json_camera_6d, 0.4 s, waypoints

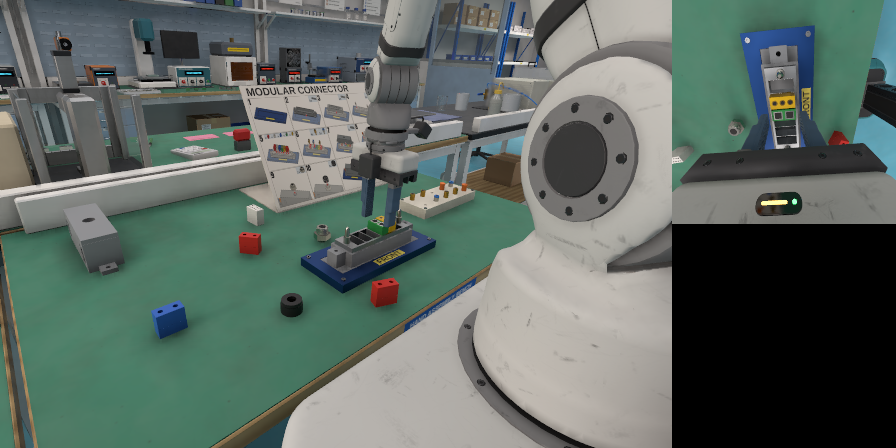R 76 -17 668, -5 91 42, 66 34 -67, 44. Base. Camera 346, 4 -91 -42
{"arm": {"position": [0.076, -0.017, 0.668], "rotation": [0.747, -0.247, 0.617, 0.663, 0.343, -0.665], "gripper": 0.044}, "base": [0.000, 0.000, 0.000]}

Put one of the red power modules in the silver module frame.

{"arm": {"position": [0.077, -0.027, 0.623], "rotation": [0.509, -0.316, 0.800, 0.860, 0.225, -0.458], "gripper": 0.047}, "base": [0.000, 0.000, 0.000]}
